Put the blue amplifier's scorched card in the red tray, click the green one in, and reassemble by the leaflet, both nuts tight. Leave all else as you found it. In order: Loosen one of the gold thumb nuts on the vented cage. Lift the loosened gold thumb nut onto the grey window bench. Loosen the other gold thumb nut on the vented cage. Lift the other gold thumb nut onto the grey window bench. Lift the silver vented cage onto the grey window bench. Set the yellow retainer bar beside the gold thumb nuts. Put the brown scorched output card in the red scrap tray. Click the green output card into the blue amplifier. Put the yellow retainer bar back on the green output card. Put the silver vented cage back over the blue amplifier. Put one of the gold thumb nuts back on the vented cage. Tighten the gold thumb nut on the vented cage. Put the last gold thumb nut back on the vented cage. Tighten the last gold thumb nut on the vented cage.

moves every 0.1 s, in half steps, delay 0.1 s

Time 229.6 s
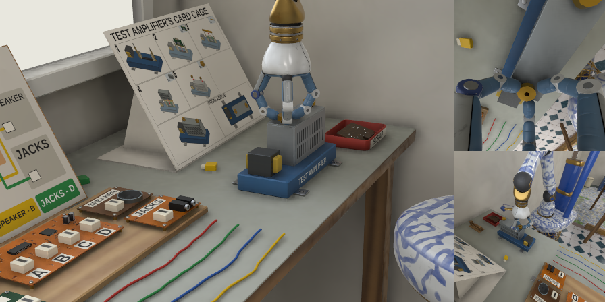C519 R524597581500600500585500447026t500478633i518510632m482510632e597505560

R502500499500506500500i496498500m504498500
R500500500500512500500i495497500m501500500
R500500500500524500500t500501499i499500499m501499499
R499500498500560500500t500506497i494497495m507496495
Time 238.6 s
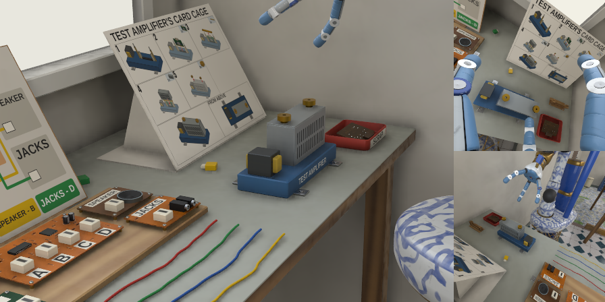C519 R525547582432562539550500587142t500418646i571541647m429541646e639504520

done
